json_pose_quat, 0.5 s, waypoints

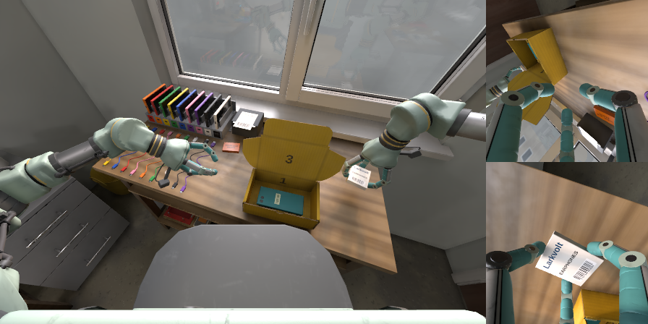R 453 -388 67, 4 2 -100, -83 56 -2, 67, tips 0 -42 146, 35 20 146, -36 21 146. L 456 102 102, 5 -78 -62, -4 62 -79, 42, tips 0 29 146, 25 -15 147, -25 -14 147. Base. Head 0 49. Camera 105 0 536, 65 0 -76, 0 -100 0
{"right": {"position": [0.453, -0.388, 0.067], "rotation": [0.020, -0.471, 0.882, 0.001], "gripper": 0.067, "thumb": [0.000, -0.042, 0.146], "index": [0.035, 0.020, 0.146], "middle": [-0.036, 0.021, 0.146]}, "left": {"position": [0.456, 0.102, 0.102], "rotation": [0.014, -0.030, 0.899, -0.437], "gripper": 0.042, "thumb": [0.000, 0.029, 0.146], "index": [0.025, -0.015, 0.147], "middle": [-0.025, -0.014, 0.147]}, "base": [0.000, 0.000, 0.000], "head": [0.000, 0.854]}

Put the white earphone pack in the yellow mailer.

{"right": {"position": [0.363, -0.308, 0.107], "rotation": [0.043, -0.293, 0.954, 0.042], "gripper": 0.053, "thumb": [0.000, -0.036, 0.145], "index": [0.026, 0.016, 0.144], "middle": [-0.027, 0.016, 0.144]}, "left": {"position": [0.454, 0.102, 0.102], "rotation": [0.015, -0.030, 0.899, -0.437]}}
